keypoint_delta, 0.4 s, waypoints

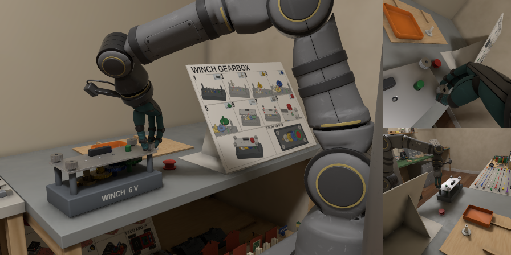R -93 187 727, 0 100 0, 47 0 88, 15, tips 13 25 104, 21 53 105, 5 53 105. Base. Camera 290, 0 20 98, 100 1 0

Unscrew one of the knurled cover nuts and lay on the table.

R500500500525500511476500486t502516495i498492497m500493497
